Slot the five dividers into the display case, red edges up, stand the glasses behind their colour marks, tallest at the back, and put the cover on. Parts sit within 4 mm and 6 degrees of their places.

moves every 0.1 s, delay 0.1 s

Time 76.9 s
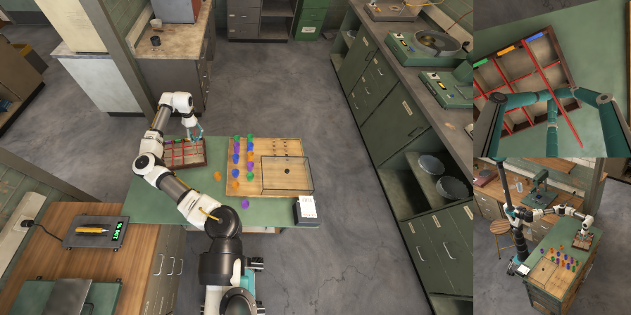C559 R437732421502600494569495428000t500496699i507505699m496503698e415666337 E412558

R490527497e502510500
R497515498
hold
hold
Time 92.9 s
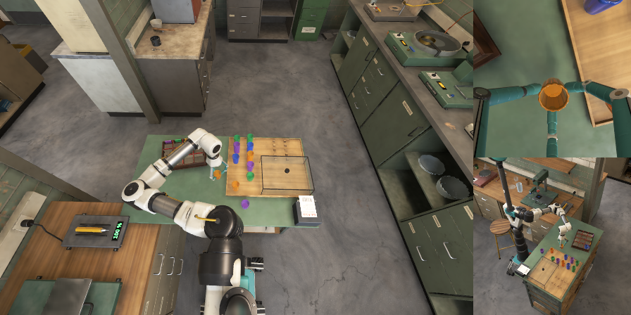C559 R472746374500600500566500425038t500476698i523514699m478513699e405680315 E412558

R469458537500488500500
R460469547500486500500
R455479553500485500500
R453487555500484500500
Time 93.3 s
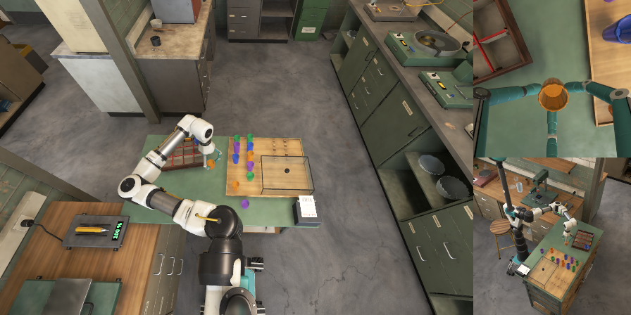C559 R462733387500600500576499435038t500476698i523514699m478513699e404673318 E412558

R452492556500484501500
R452495556501484501500
R451497556501485501500
R451499556501485501500
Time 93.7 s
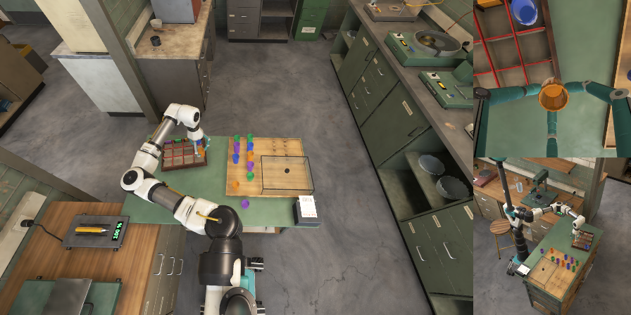C559 R446731405501600499586499449038t500476698i523514699m478513699e407669324 E412558

R451499556501485501500
R453503555501485501500m521490493
R456507552502485501500
R463513543502487501500
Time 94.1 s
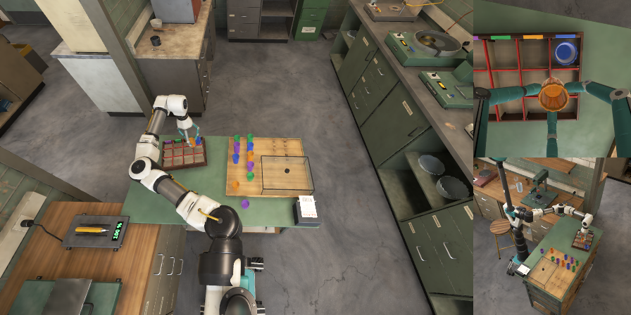C559 R431732424501600499593498464038t500476698i523514699m478513699e413667334 E412558

R473519531501490502500
R484518518501493502500
hold
R498504501
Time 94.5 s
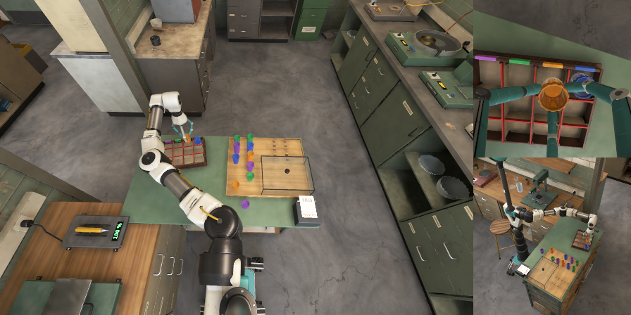C559 R422738434501600499597499475038t500476698i523514699m478513699e420667343 E412558

hold
hold
hold
R501505498t500512497i481490494m519492494
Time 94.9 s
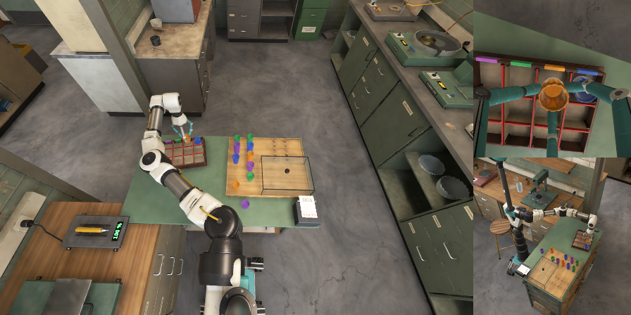C559 R421739434500600500597500476038t500476698i523514699m478513699e420667343 E412558

R501513496t500509498i484492495m515494495
R501520496t500507499i487493496m513495497
R501522497t500506499i488494497m511496497
R501521498t500505499i489494497m510497497
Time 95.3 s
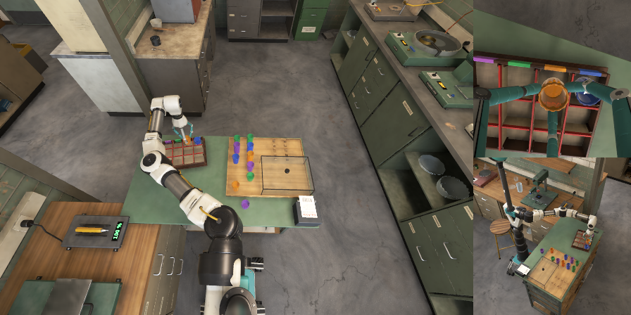C559 R421743433500600500597500476039t500476699i523514699m478513699e420669342 E412558

R501518498t500505499i490495497m509498497
R501512498t500504499i491496497m508498498
R501507499i491496498
R501502499t500503500m507497499
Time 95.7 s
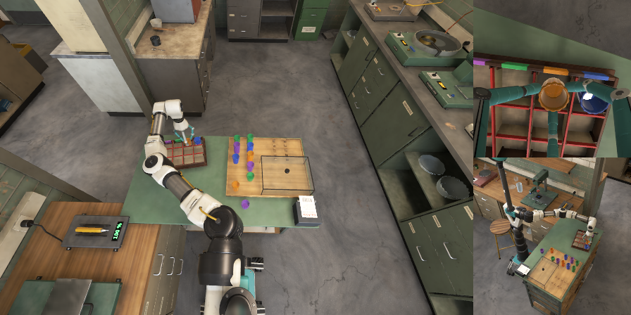C559 R421749433500600500597500476040t500476699i524514699m478514699e421673342 E412558

Ri491496498
Ri492496498
hold
Rm508498498
hold
Rt500502499i496498499m504499499
R501498498t500499500i499500500m500500501
R501497498i501501500m499500500
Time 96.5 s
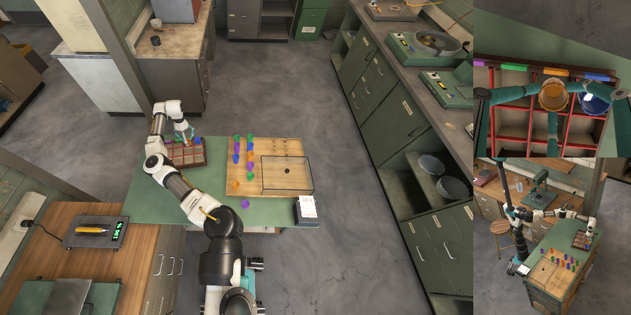C559 R421750434500600500597500476040t500475699i524514699m478514699e421674343 E412558

R501496498t500498500i501501500m499501500
R501492498t500498500i502501500m498501500
R502486498t500497500i502501500m498502500
R506477496t500493500i505503500m495503500
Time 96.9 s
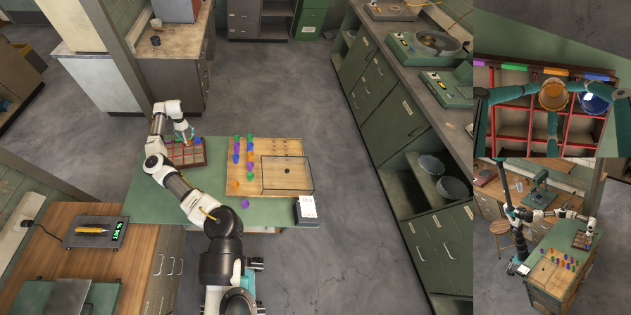C559 R421749434500600500597500476044t500473699i525515699m476515699e421673342 E412558

R512468492i504502500
R525465484i502501500e492486493
R539468475
R550476468
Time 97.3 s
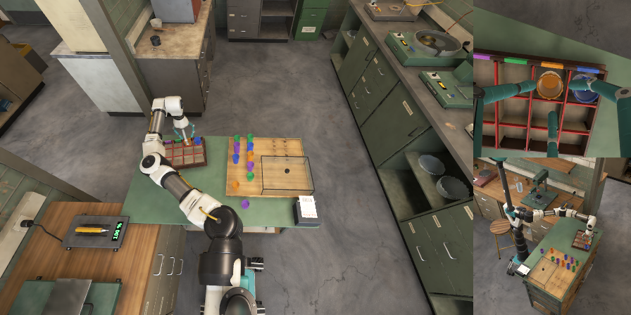C559 R424741432500600500597500476056t500466699i530518699m471518699e419670341 E412558

R557485464
R560491462
R562495462
R562497461
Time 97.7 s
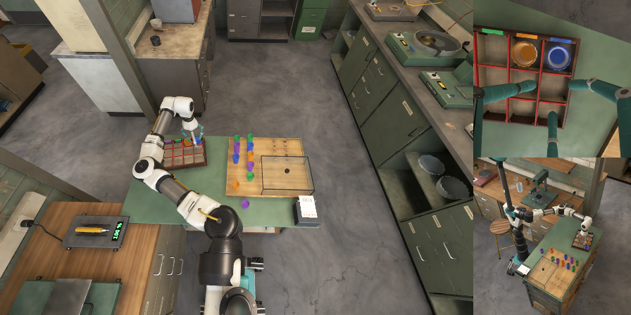C559 R440735422499600501597501476056t500466699i530518699m471518699e414670335 E412558

R562498461
R561499461
R561499462
R561499462e507504509
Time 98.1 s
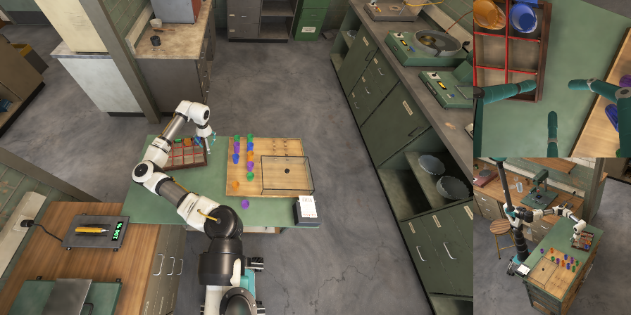C559 R460735410499600501597501476056t500466699i530518699m471518699e413673333 E412558

R562498462e507491513
R561498462e509488516
R561498461e513494519
R561499461e516501521
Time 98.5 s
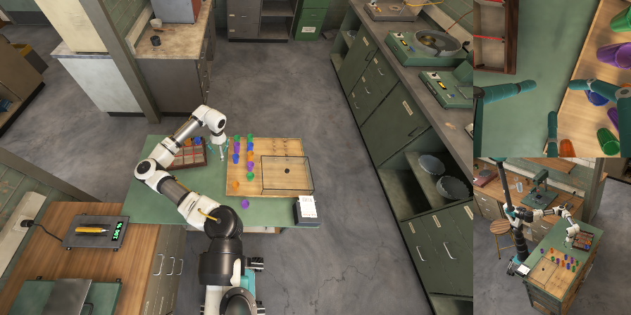C559 R479734398499600501597501476056t500466699i530518699m471518699e415672336 E412558

R562499462
R561500462
R561501462
R559504463
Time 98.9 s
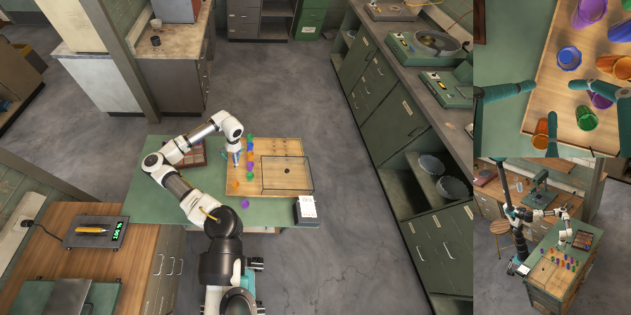C559 R499735386499600500597501476056t500466699i530518699m471518699e421672344 E412558

R555509465
R545514471
R532519479
R519517487
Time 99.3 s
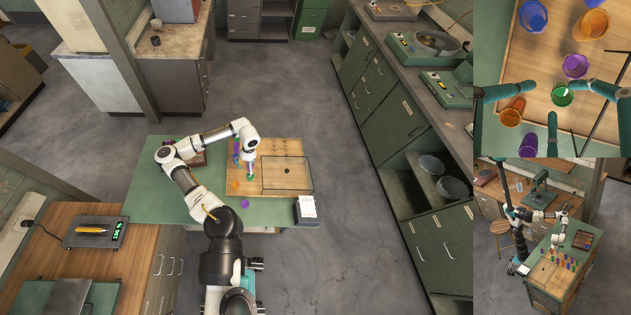C559 R516737375499600500597501476056t500466699i530518699m471518699e430673353 E412558

R509511493
hold
hold
hold
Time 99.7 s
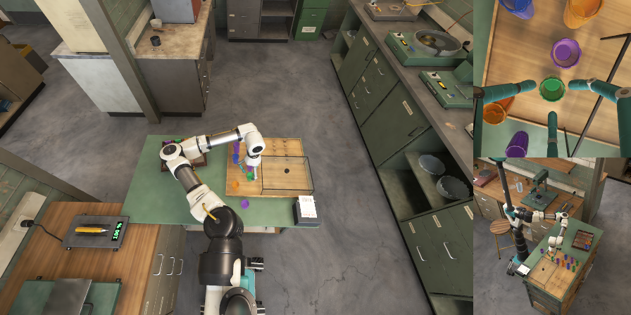C559 R521742372500600500597500476056t500466699i530518699m471518699e434674355 E412558

R501499499
R501500499
R501507499
R501514499
R501518499
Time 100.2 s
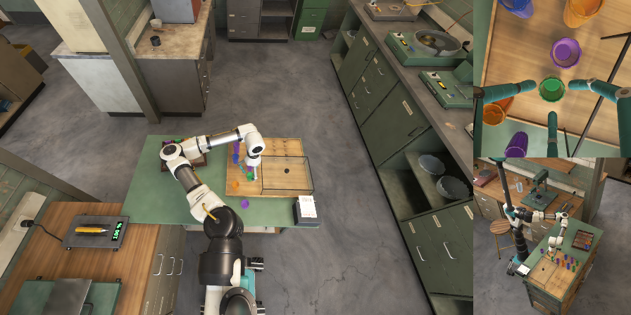C559 R521743372500600500597500476056t500466699i530518699m471518699e433674355 E412558

R501518499t500502500i498498500m502498500
R500513498t500505500i496497500m504497500
R501508499500500499500
Rt500505500i496498500m504497500e500506498
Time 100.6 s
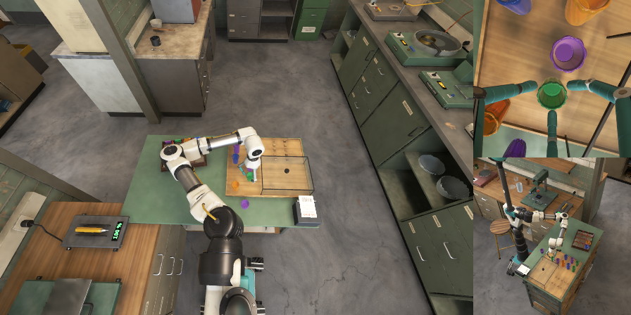C559 R521749372500600500597500476049t500469699i527515699m474516699e433675355 E412558

R501500499t500504500i496498500m504497500
Rt500504500i496498500m504497500
Rt500499500i496497500m501500500
Rt500505499i493496498m507496498
